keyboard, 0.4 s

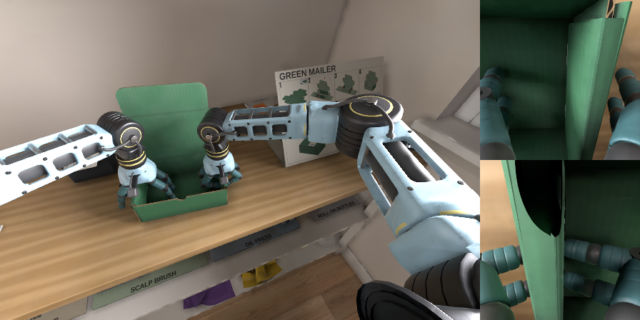R -59 494 391, 0 100 1, -97 0 -26, 4, tips 19 -12 106, 19 9 105, -19 9 105, -19 -11 105. L -261 468 332, -7 100 -2, -96 -7 -25, 112, tips 19 66 131, 19 -66 131, -19 -66 131, -19 66 131. Base. Camera 494, 0 70 71, 100 0 0

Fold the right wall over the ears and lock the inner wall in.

R> f3 x4
